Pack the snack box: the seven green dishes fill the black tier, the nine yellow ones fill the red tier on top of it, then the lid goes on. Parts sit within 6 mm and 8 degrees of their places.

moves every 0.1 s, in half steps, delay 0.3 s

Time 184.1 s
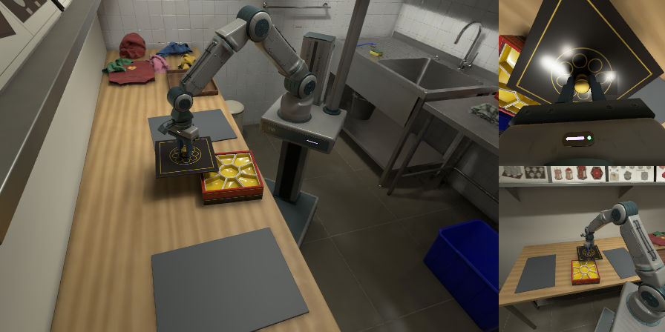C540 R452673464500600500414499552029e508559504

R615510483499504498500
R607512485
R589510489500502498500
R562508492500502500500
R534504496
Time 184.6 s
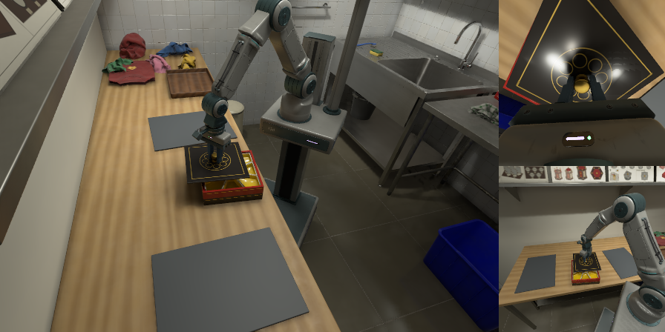C540 R481675460500600500416500554029e522551502

R513500499
hold
R500498498
hold
hold
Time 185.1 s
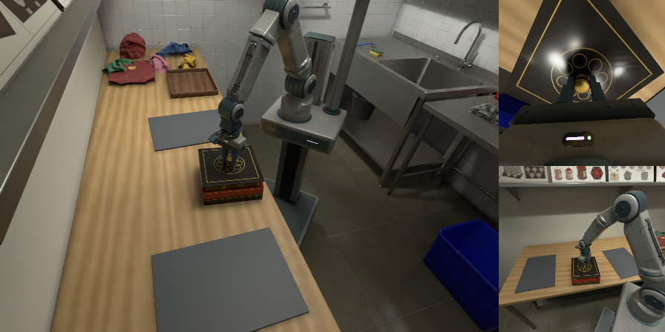C540 R489677459500600500417500555029e526550501

hold
R500508502
R499520504
R501524504
R501520502
R502516500
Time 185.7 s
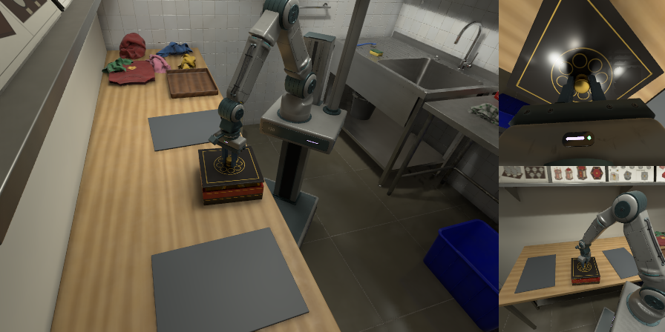C540 R489679459500600500417500555029e525551500

R500512500
R500506500
hold
R500504500
hold
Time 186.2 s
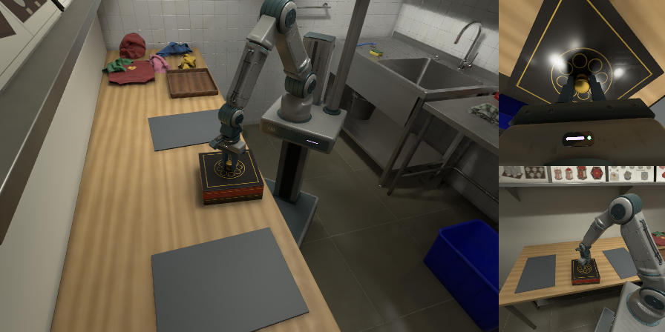C540 R490682459500600500417500555029e523553498

hold
R500502500
R500502500500500500515
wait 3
R500494500
R500472500
R502446500500500500520
R511426498
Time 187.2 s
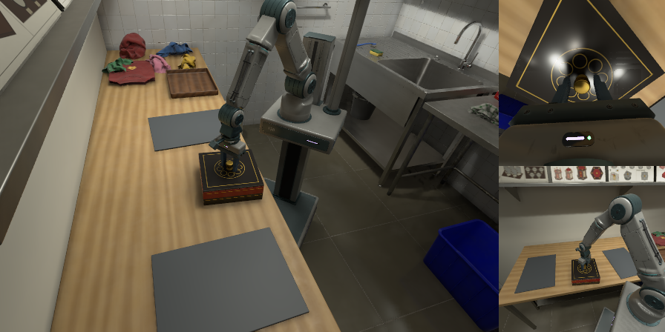C540 R490683459500600500417500555044e523553498

R526418494500500500540
R557420485
R589424480500500500520
R613436476
R620446473500500498506
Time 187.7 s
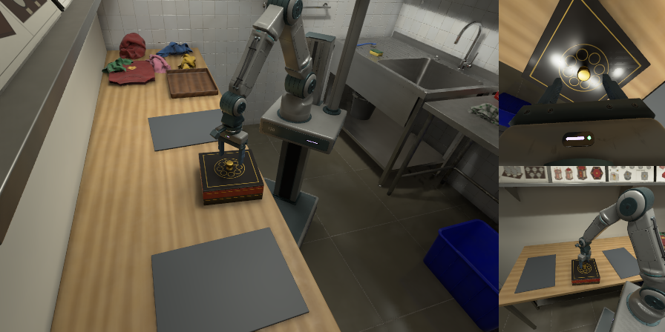C540 R493667458500600499417500555084e533544507

R611464475
R593476479
R565490487
R537496492
R513500497
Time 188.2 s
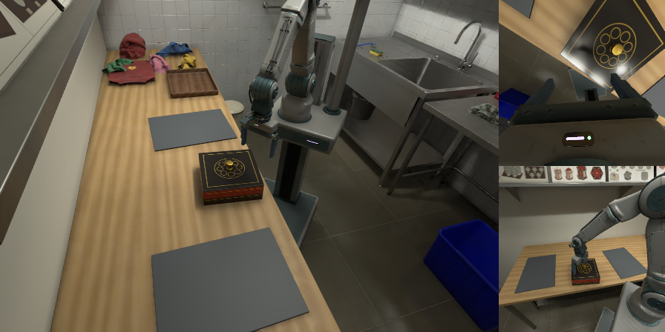C540 R517654453500600500417500555110e546538513

R502500499500500500500
hold
hold
hold
R500500500
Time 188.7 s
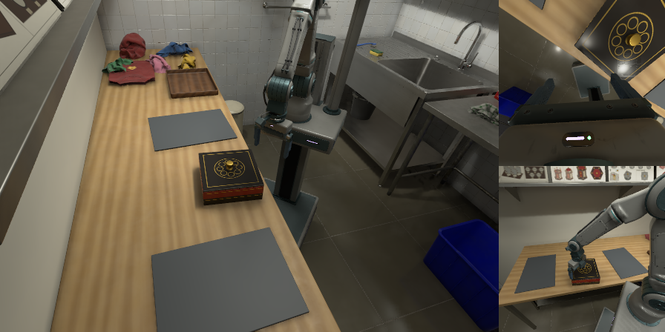C540 R526653451500600500417500555110e549537514

hold
hold
hold
hold
hold
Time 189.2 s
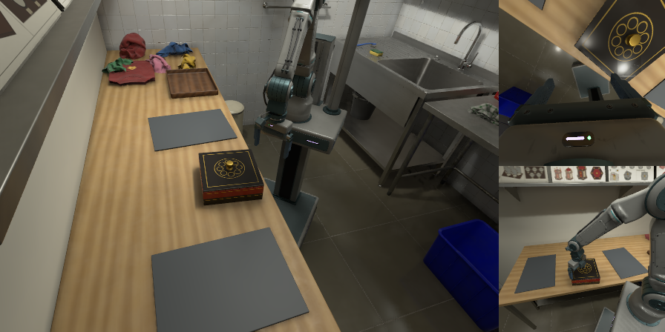C540 R526653451500600500417500555110e549537514

hold
hold
hold
hold
hold
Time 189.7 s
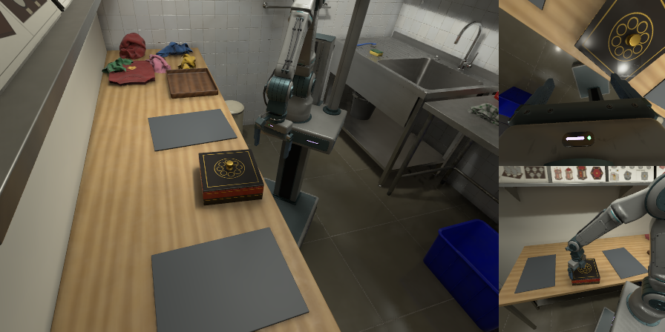C540 R526653451500600500417500555110e549537514

done
